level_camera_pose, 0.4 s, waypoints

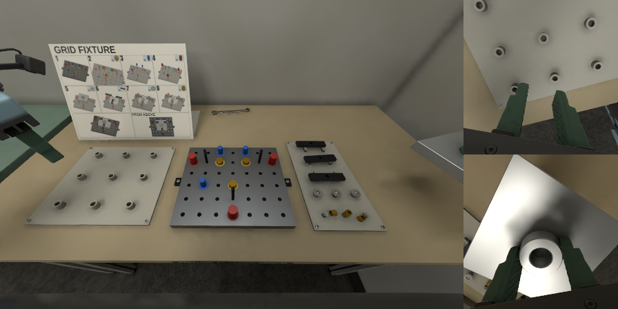R 479 212 193, -1 100 -1, 86 0 -51, 42. L -366 225 210, 0 100 0, 86 0 -50, 29. Base. Head 0 48. Camera 384, 0 74 67, 100 0 0
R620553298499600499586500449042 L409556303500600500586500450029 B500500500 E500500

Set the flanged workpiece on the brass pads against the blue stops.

R614561279500600500587500450028 L408556302501600500586499450029 E499500
